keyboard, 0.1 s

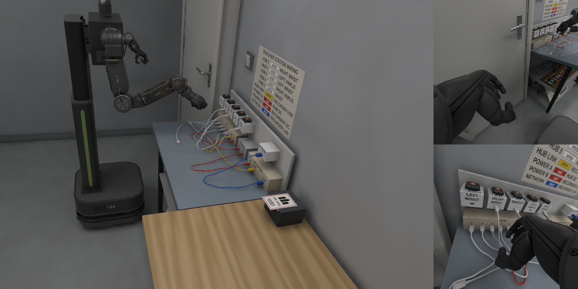R -25 706 1628, 16 92 36, 96 -6 -29, 13, tips 14 21 91, 14 58 92, 6 37 62, -8 34 55, -17 33 50. L -454 662 2175, 3 85 -53, -100 0 -6, 11, tips 14 -23 90, 14 -56 91, 5 -36 62, -9 -34 56, -18 -33 50. Base. Camera 843, 5 49 87, 100 -10 0

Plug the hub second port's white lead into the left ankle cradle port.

R> a1 f13 w7 i1 q7 L> x1
